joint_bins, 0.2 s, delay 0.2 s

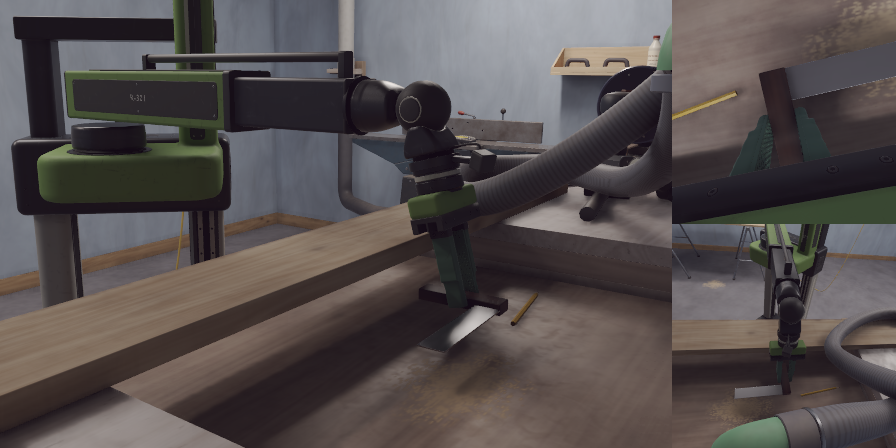R joints -44 200 1 -74 -2, 618 548 52, 19 20 -96, 71 -70 0, 28. Torso joints 673. Camera 1450 250 346, -96 14 -22, 15 99 0

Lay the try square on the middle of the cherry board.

128 128 128 128 128 0 144
